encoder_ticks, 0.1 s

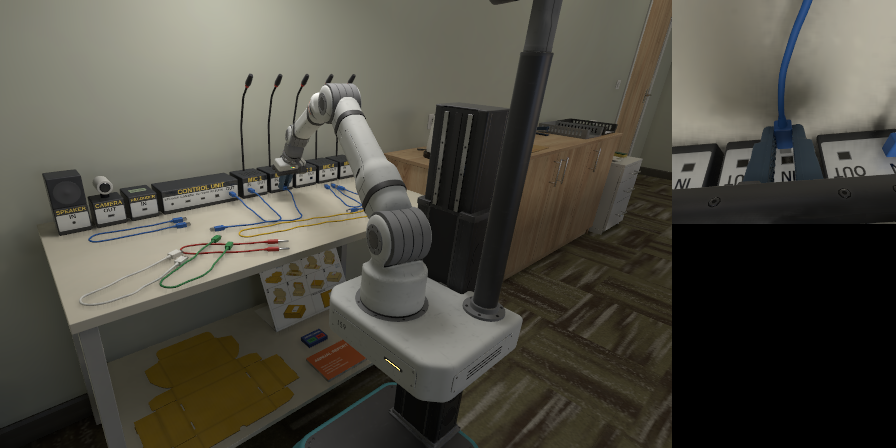R joints 106 49 70 11 37 -22, -123 -739 844, 0 -43 -90, 100 -1 0, 15. Torso joints 385. Base. Camera 662 507 1301, -60 -70 -38, -77 63 3
3251,2604,2842,2168,2472,1794,15,385,0,0,2048

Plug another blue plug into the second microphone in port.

3251,2609,2832,2168,2478,1793,0,385,0,0,2048
